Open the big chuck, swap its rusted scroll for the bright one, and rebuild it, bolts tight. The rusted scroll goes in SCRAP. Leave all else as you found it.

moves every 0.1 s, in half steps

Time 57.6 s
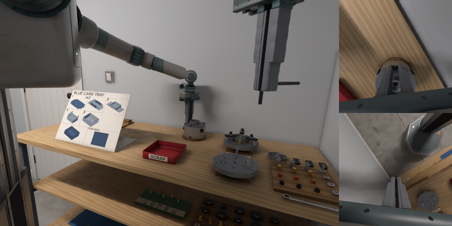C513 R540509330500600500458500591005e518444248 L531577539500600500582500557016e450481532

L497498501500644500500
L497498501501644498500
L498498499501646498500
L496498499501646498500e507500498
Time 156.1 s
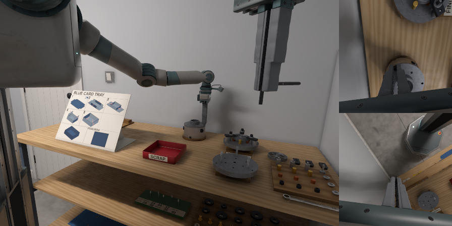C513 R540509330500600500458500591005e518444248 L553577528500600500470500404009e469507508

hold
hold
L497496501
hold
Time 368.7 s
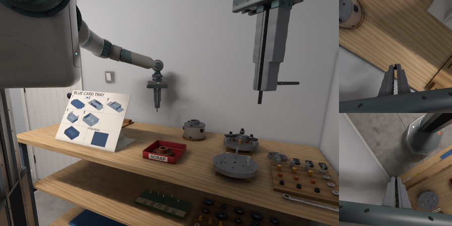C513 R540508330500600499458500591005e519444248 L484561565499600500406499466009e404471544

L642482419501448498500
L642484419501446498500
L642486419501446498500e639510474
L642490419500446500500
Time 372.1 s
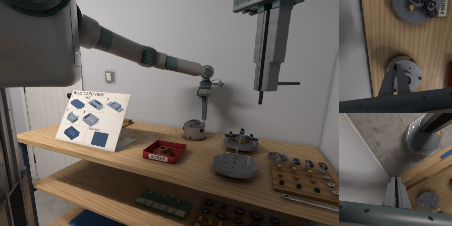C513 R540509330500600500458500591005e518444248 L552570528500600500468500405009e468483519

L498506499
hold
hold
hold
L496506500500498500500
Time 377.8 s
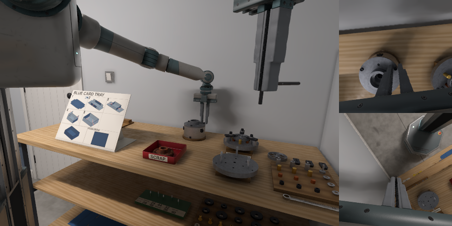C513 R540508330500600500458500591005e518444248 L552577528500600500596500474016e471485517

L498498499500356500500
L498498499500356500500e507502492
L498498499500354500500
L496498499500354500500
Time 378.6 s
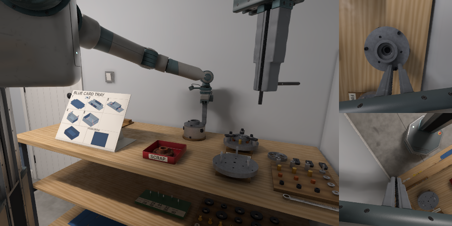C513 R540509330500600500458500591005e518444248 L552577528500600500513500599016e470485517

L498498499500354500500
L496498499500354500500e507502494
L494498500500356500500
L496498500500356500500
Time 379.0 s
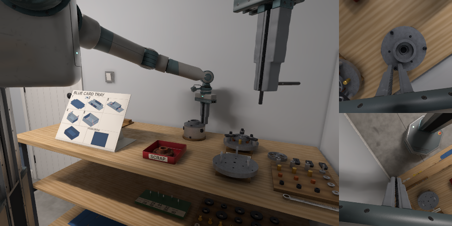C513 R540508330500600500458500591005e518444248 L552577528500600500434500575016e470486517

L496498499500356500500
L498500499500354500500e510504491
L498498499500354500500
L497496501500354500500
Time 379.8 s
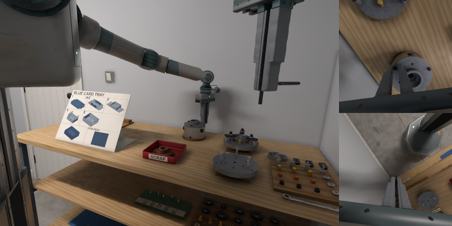C513 R540508330500600500458500591005e518444248 L552577528499600500434500425016e470487517

L498498499500398500500
L496498500500442500484
hold
L496498500
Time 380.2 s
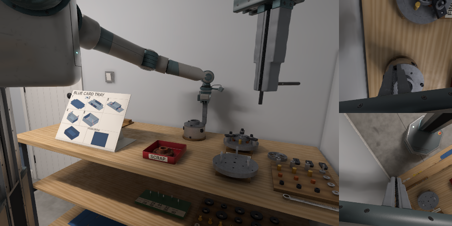C513 R540509330500600500458500591005e518444248 L553577528500600500474500403009e470487517

hold
L496498500500506500500
L496498500500544500500e508496495
L496498500500590500500
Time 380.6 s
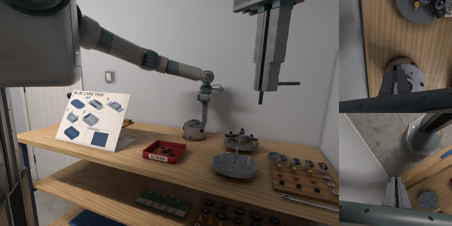C513 R540509330500600500458500591005e518444248 L553577528500600500469500405009e470487517

L496498500501626498500
L496498500501640498500e508498497
L496498500500644500500
L496498500500644500500
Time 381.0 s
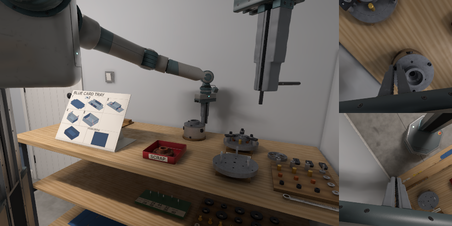C513 R540508330500600500458500591005e518444248 L553577528500600500412500453009e470486517

L496498500500644500500
L496498500500644500500e509498493
L496498500500646500500
L496498500500646500500
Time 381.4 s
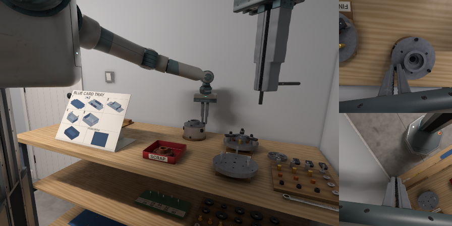C513 R540509330500600500458500591005e518444248 L552577528500600500407500536009e470486517

L497498501500646500500e510496491
L497498501500644500500
L497498501500644500500
L497498501501644498500
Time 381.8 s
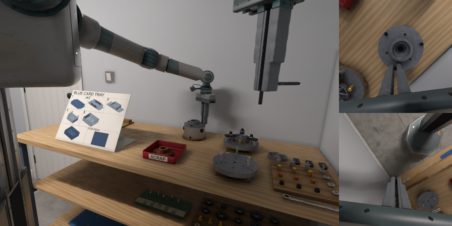C513 R540509330500600500458500591005e518444248 L552577528500600500465500594009e471486517

L497498501501646498500e506500496
L496498500501646498500
L496498500500646500500
L496498499500644500500
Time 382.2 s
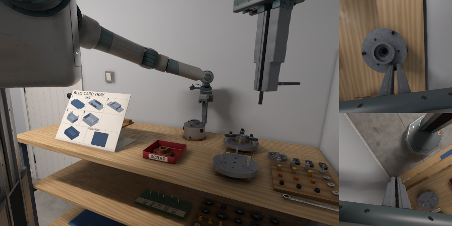C513 R540509330500600500458500591005e518444248 L552577528500600500548500588009e470485517

L496498499500644500500e510500491
L496498499500646500500
L496498499500646500500
L496498499500646500500e507500492
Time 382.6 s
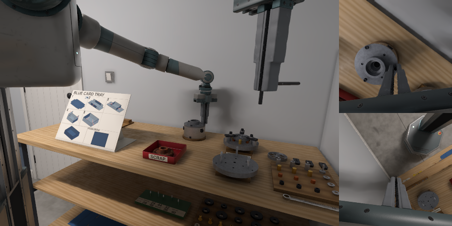C513 R540509330500600500458500591005e518444248 L552577528500600500598500521009e471485517

L496498499500644500500
L496498499500644500500
L496498499498644499500e507500492
L496498499498646499500
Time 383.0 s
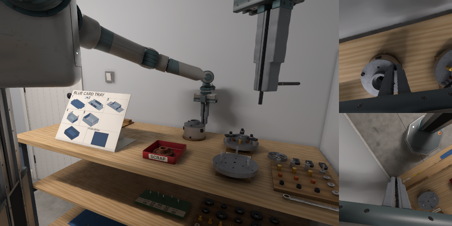C513 R540509330500600500458500591005e518444248 L553577528500600500581500441009e471485517

L496498499498646499500
L496498499500616500500
L496498499500570500500
hold
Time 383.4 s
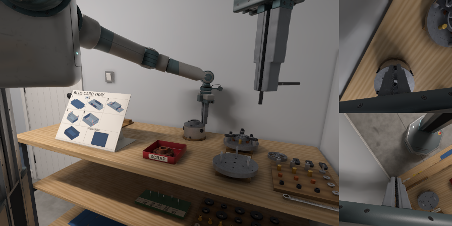C513 R540509330500600500458500591005e518444248 L553577528500600500523500403009e471485517

hold
hold
L496498500500500500510
L496498500500500500507
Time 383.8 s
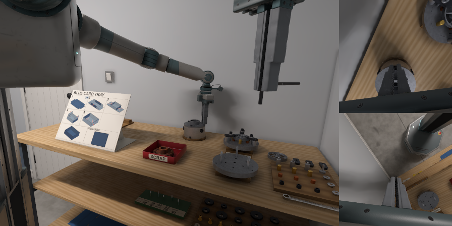C513 R540509330500600500458500591005e518444248 L552577528500600500520500402018e471485517

hold
L498498499500470500500e507496492
L498498499500424500500
L498496499500382500500
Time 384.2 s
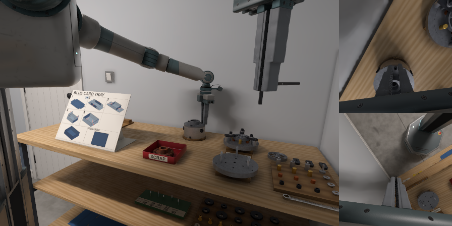C513 R540509330500600500458500591005e518444248 L552577528499600500535500406016e471485517

L497496501500362500500
L496496500500356500500e504500495
L496498500500356500500
L496498499500356500500
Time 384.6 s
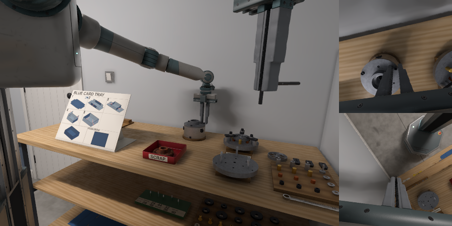C513 R540508330500600500458500591005e518444248 L552577528500600500592500462016e471485517

L498498499500356500500
L498498499500354500500e509504493
L498498499500354500500
L498498499500354500500
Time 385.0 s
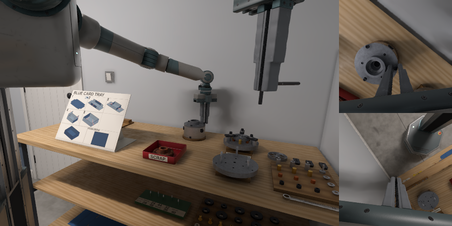C513 R540509330500600500458500591005e518444248 L552577528500600500590500545016e470485517

L496498499500356500500e507504494
L496498500500356500500
L496498500499356502500
L497498501499354502500e511500489
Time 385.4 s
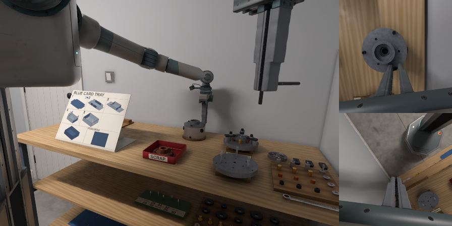C513 R540509330500600500458500591005e518444248 L552577528500600500526500597016e470486517

L496498499499354502500
L496498499500354500500
L496498499500356500500
L496498500500356500500e507502494
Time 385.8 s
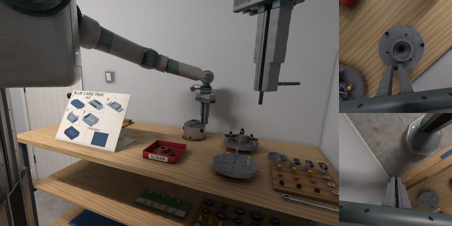C513 R540509330500600500458500591005e518444248 L552577528500600500444500583016e470486517

L496498500500356500500
L498498499500354500500
L498498499500354500500
L498498499500354500500
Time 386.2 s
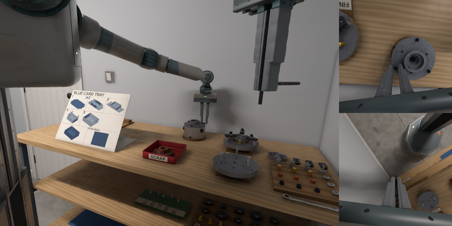C513 R540509330500600500458500591005e518444248 L552577528500600500401500512016e470486517

L496498499500356500500e509502493
L498496499500356500500
L497496501500356500500
L496498500500354500500
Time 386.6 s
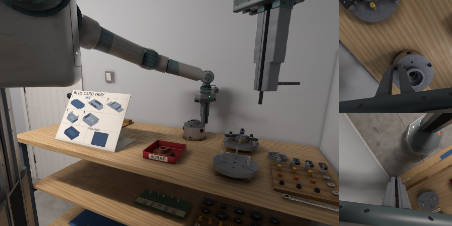C513 R540509330500600500458500591005e518444248 L553577528500600500425500434016e470486517

L496500500500372500500e509504493
L496498499500416500500
L498496499500460500484
hold
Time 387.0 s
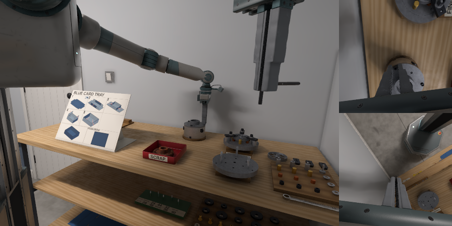C513 R540509330500600500458500591005e518444248 L552577528499600500472500404016e470487517

hold
hold
hold
hold
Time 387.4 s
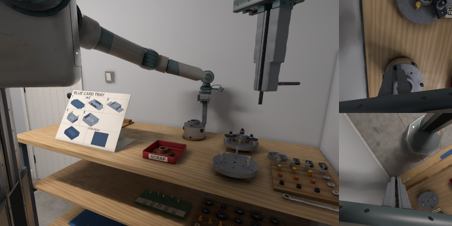C513 R540509330500600500458500591005e518444248 L552577528499600500474500403009e471487517

L496498499501518498500
L496498499501562498500
L496498500500606500500
L496498499500632500500
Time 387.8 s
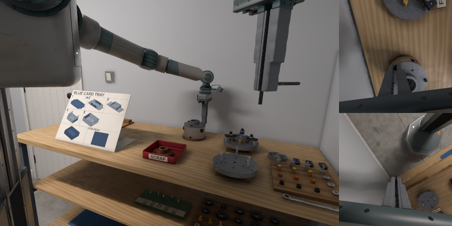C513 R540509330500600500458500591005e518444248 L552577528500600500456500410009e470487517

L496498499500642500500e514498492
L496498499500644500500
L496498499500644500500
L496498499500644500500
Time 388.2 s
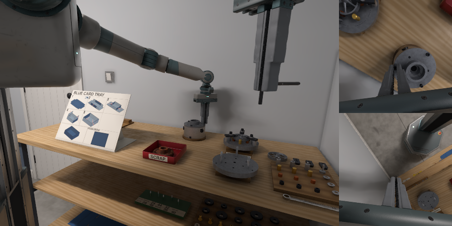C513 R540509330500600500458500591005e518444248 L552577528500600500402500481009e470486517

L496498499500644500500e509500493
L496498499500646500500
L496498499500646500500
L496498499500646500500e509498493
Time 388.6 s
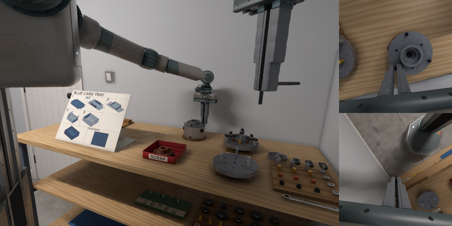C513 R540509330500600500458500591005e518444248 L553577528500600500421500562009e470486517

L496498499500644500500
L496498500500644500500
L496498500500644500500
L496498500500646500500e509500493
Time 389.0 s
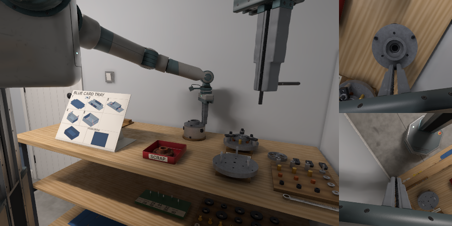C513 R540509330500600500458500591005e518444248 L553577528500600500494500600009e470486517

L496498500500646500500
L496498500500646500500
L496498500500644500500
L496498500500644500500e512496492
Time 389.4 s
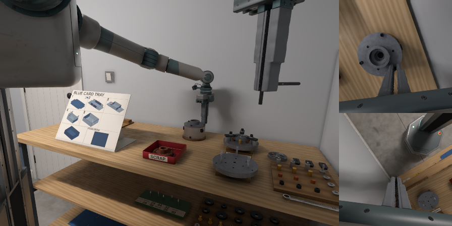C513 R540509330500600500458500591005e518444248 L553577528500600500572500570009e470486517

L496498500500644500500
L496498500500646500500
L496498500500646500500
L496498500500646500500
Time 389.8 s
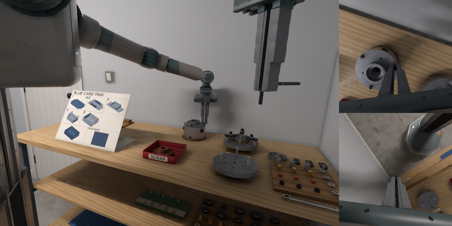C513 R540509330500600500458500591005e518444248 L552577528500600500600500492009e471485517

L496498500500644500500e507500492
L496498500500644500500
L496498500500644500500
L496498500500638500500e509500493
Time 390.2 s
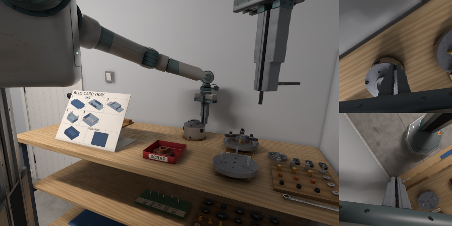C513 R540509330500600500458500591005e518444248 L552577528500600500560500420009e471485517

L496498500498598499500
L496498500498552499500
hold
L496498500500504500500
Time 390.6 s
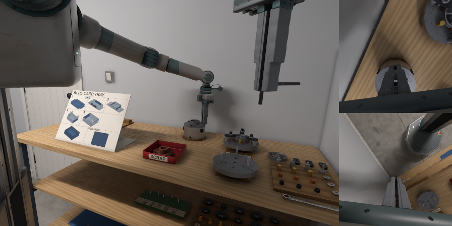C513 R540509330500600500458500591005e518444248 L552577528500600500521500402009e471485517

hold
hold
L498498499500500500510
L498498499500500500507
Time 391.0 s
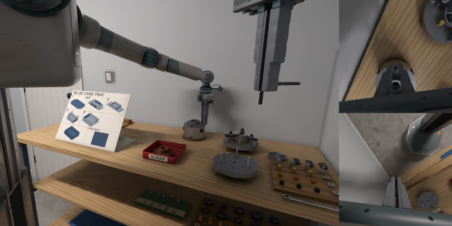C513 R540509330500600500458500591005e518444248 L552577528500600500520500402019e471485517

L498498499
hold
L497498501500474500500
L498496499500430500500
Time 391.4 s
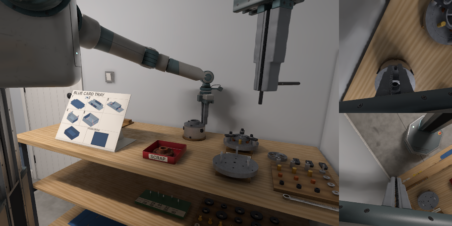C513 R540509330500600500458500591005e518444248 L552577528500600500523500403016e471485517

L496496499500388500500
L496496499500364500500e506500496
L496498500500356500500
L497498501502354501500
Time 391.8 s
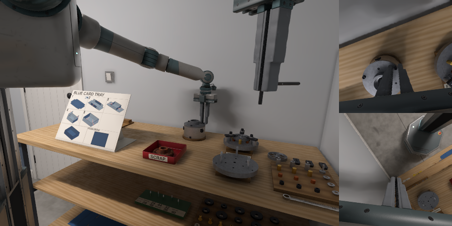C513 R540509330500600500458500591005e518444248 L552577528500600499587500450016e471485517

L498498499502356501500
L498498499500356500500e505502493
L496498499500356500500
L496498500500354500500
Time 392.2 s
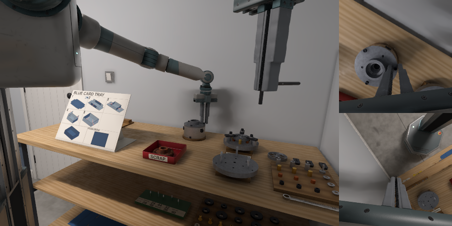C513 R540509330500600500458500591005e518444248 L552577528500600500598500522016e470485517

L496498499500354500500e509502493
L496498499500354500500
L498496499500356500500
L498498499500356500500
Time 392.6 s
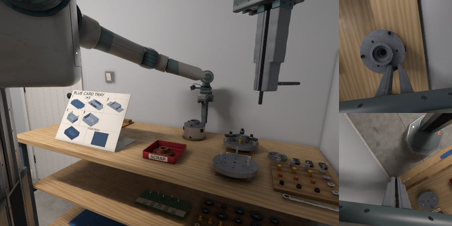C513 R540509330500600500458500591005e518444248 L552577528500600500547500588016e470485517

L497498501500356500500e510504491
L496498500500354500500
L496498500500354500500
L496498499500354500500e509502493
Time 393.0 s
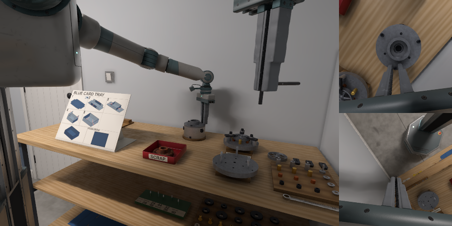C513 R540509330500600500458500591005e518444248 L552577528500600501455500589016e470486517

L496498499500356500500
L498498499500356500500
L498498499498356499500
L496498499498354499500e509504493
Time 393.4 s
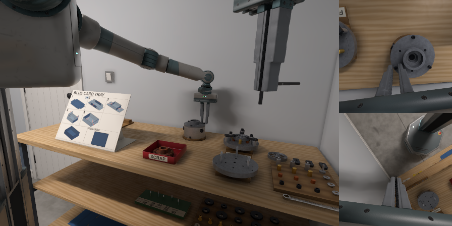C513 R540509330500600500458500591005e518444248 L553577528500600500403500525016e470486517

L496498500500354500500
L496496500500354500500
L496498499500354500500
L496498499500356500500e509504493
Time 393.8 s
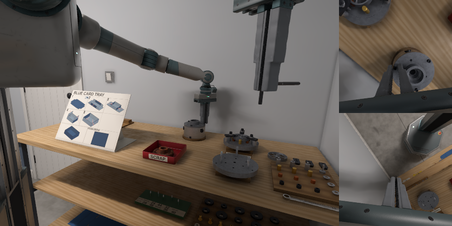C513 R540509330500600500458500591005e518444248 L552577527500600500418500443016e470487517

L497498501500356500500
L497498501500370500500
L497498501500412500500
L498498499500456500484
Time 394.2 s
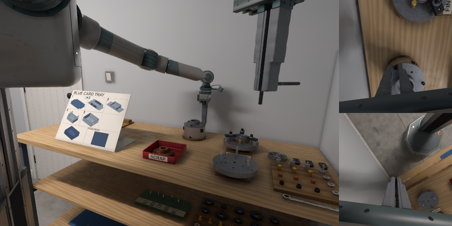C513 R540509330500600500458500591005e518444248 L552577528500600500471500404016e470487517

L498498499
hold
hold
L498498499500514500500
L498498499501556498500
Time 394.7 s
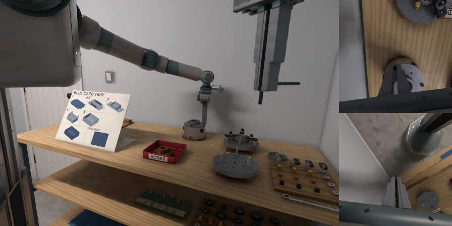C513 R540509330500600500458500591005e518444248 L552577528499600500473500404009e470487517

L498498499501600498500e506496496
L498498499501630498500
L496498499500642500500
L496498499500646500500
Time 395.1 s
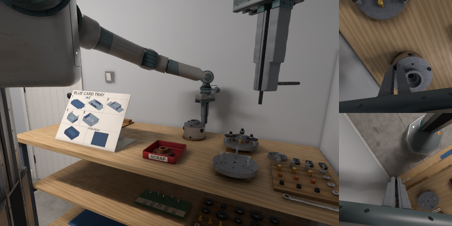C513 R540509330500600500458500591005e518444248 L552577528500600500420500440009e470487517

L496498499500646500500e511498494
L496498499500644500500
L496498499500644500500
L496498499500644500500
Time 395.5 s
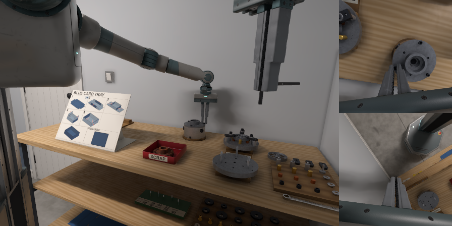C513 R540509330500600500458500591005e518444248 L553577528500600500402500521009e470486517

L496498499500646500500e509498493
L496498499500646500500
L496498499500646500500
L496498499500644500500
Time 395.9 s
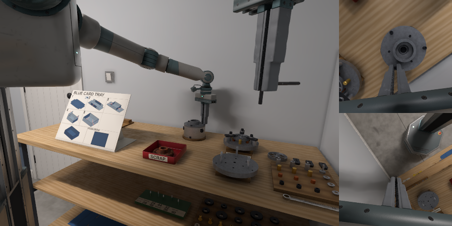C513 R540509330500600500458500591005e518444248 L553577528500600501452500588009e470486517

L496498499500644500500e511498494
L496498500500644500500
L496498500500646500500
L496498500500646500500
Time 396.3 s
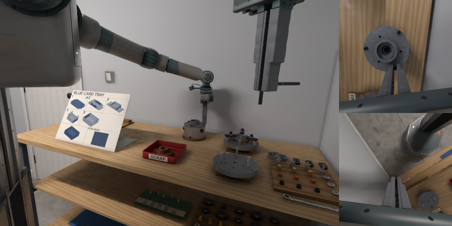C513 R540509330500600500458500591005e518444248 L553577528500600500534500594009e470485517

L496498500500646500500e509498493
L496498500500644500500
L496498500500644500500
L496498500500644500500
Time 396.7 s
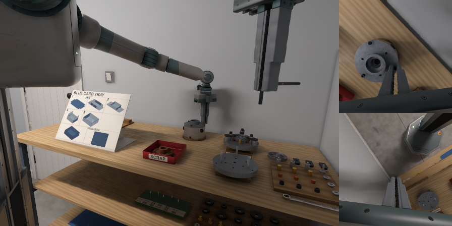C513 R540509330500600500458500591005e518444248 L553577527500600500593500536009e471485517

L496498500500646500500
L496498500500646500500e510498491
L496498500500646500500
L496498500500644500500
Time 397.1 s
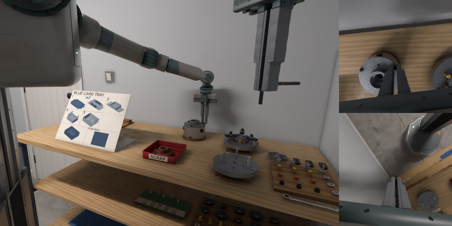C513 R540508330500600500458500591005e518444248 L552577527500600500593500463009e471485517

L497498501500644500500
L497498501500640500500e510498491
L497498501500602500500
L497498501500556500500
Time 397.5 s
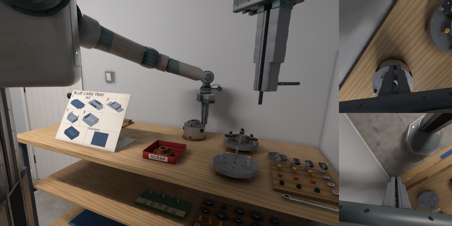C513 R540509330500600500458500591005e518444248 L552577528499600500529500404009e471484517

hold
hold
hold
hold
L497498501501500498510
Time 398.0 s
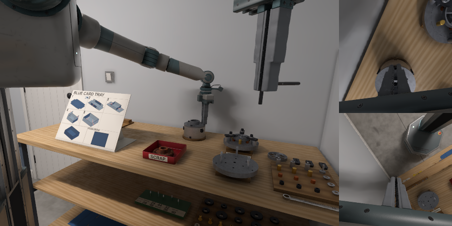C513 R540509330500600500458500591005e518444248 L552577528499600500520500402009e471484517

hold
hold
L496498499
L496490499
